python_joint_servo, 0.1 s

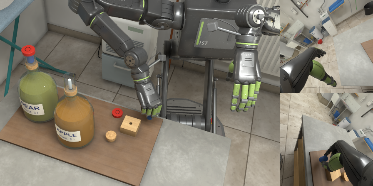R joints -23 108 14 135 -103 37 -152, 375 -253 74, 1 -1 -100, 84 54 0, 9, tips 15 28 124, 15 62 125, 6 44 70, -10 41 62, -21 39 56. L joints 119 9 -81 83 82 -97 73, 484 -38 326, 0 0 -100, -100 0 0, 96, tips 15 12 123, 21 -106 124, 4 -106 125, -13 -107 122, -28 -104 102. Torso joints 317. Camera 1135 -353 1033, -66 5 -75, -1 100 7
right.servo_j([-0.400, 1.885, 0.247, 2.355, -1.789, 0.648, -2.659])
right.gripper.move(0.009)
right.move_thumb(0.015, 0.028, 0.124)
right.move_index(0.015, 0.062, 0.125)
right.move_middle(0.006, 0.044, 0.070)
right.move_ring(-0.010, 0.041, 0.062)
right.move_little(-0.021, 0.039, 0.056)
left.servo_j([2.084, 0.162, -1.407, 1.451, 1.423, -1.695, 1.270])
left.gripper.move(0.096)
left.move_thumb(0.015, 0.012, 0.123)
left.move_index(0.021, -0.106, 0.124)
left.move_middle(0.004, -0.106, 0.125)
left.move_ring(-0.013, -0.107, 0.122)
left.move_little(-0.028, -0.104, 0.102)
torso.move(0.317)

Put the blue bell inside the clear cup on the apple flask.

right.servo_j([-0.168, 1.808, 0.222, 2.334, -1.645, 0.847, -2.688])
right.gripper.move(0.000)
right.move_thumb(0.015, 0.033, 0.123)
right.move_index(0.016, 0.057, 0.124)
right.move_middle(0.006, 0.043, 0.069)
right.move_ring(-0.010, 0.041, 0.061)
right.move_little(-0.021, 0.040, 0.056)
